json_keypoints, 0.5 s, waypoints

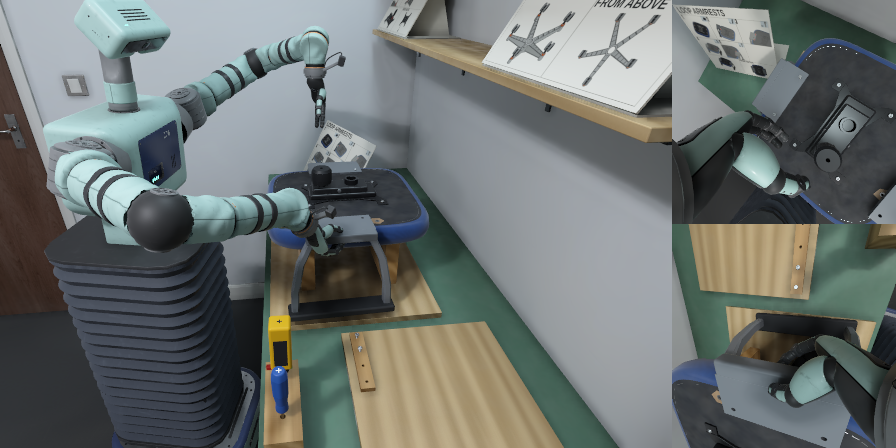R 532 -52 255, 51 84 -19, -3 -21 -98, 18, tips 12 29 104, 20 59 105, 3 59 103. L 441 269 453, 6 -67 -74, 7 -73 68, 52, tips 12 -7 104, 18 -72 105, 3 -71 105. Base. Camera 615 -918 767, -9 87 -48, 99 11 0
{"right": {"points": [469.9, -152.3, 278.4, 532.1, -48.1, 273.6, 531.0, -55.9, 236.8], "thumb": [12.4, 28.9, 103.5], "index": [19.9, 59.4, 104.6], "middle": [3.4, 58.7, 102.8]}, "left": {"points": [433.7, 350.1, 541.2, 443.3, 242.9, 477.1, 438.6, 295.5, 428.6], "thumb": [12.5, -7.1, 104.2], "index": [18.0, -71.7, 105.2], "middle": [3.0, -71.1, 105.0]}, "base": [0.0, 0.0, 0.000]}

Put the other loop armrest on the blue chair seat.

{"right": {"points": [468.9, -149.5, 266.5, 531.0, -46.9, 254.0, 530.3, -51.7, 231.9], "thumb": [14.8, 52.6, 92.8], "index": [18.5, 45.4, 100.6], "middle": [3.7, 45.5, 97.3]}, "left": {"points": [433.1, 349.9, 540.8, 442.7, 242.7, 476.8, 438.0, 295.2, 428.3], "thumb": [12.4, -7.2, 104.3], "index": [18.4, -72.1, 104.9]}, "base": [0.0, 0.1, 0.000]}
